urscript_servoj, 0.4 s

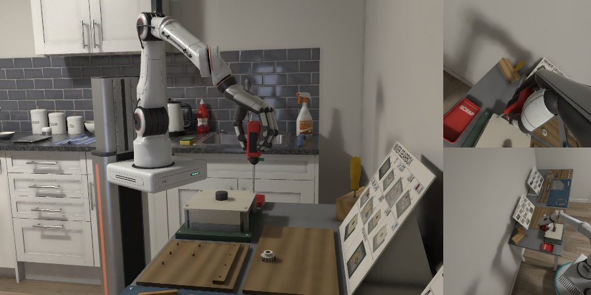R joints 14 2 113 23 50 -80, 592 -20 236, 0 -1 -100, 86 51 -1, 35, tips 22 39 176, 30 95 178, 6 95 178, -17 88 173, -39 91 155. Torso joints 553. Base. Camera 1460 -1108 471, -67 72 -17, 74 68 -2
servoj([0.2358, 0.0333, 1.9712, 0.4092, 0.8748, -1.3931])
rq_move(189)
set_thumb([0.022, 0.039, 0.176])
set_index([0.030, 0.095, 0.178])
set_middle([0.006, 0.095, 0.178])
set_ring([-0.017, 0.088, 0.173])
set_little([-0.039, 0.091, 0.155])
set_torso([0.553])
set_base([0.000, 0.000, 0.0000])

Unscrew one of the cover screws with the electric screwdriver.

servoj([0.3617, -0.1135, 2.0889, 0.4205, 0.9808, -1.5390])
rq_move(216)
set_thumb([0.026, 0.076, 0.163])
set_index([0.029, 0.072, 0.171])
set_middle([0.006, 0.082, 0.174])
set_ring([-0.017, 0.089, 0.173])
set_base([0.000, 0.000, -0.0005])
